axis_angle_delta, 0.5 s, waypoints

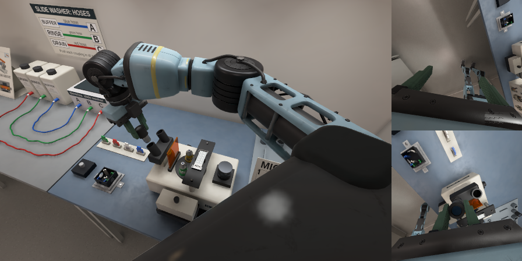R 543 -111 256, -10 -17 -98, 41 -90 11, 32. L 348 327 406, 0 -1 -100, 0 -100 1, 110. Base. Head -32 44. Camera 101 -43 653, 61 -38 -69, -53 -85 0

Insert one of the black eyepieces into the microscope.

right position: -0.2 -0.3 -0.7; rotation: 0.53 0.85 0.00 0.5; gripper: 0.0
left position: 0.0 0.0 0.0
base: 0.0 0.0 0.0
head: -0.1 0.1
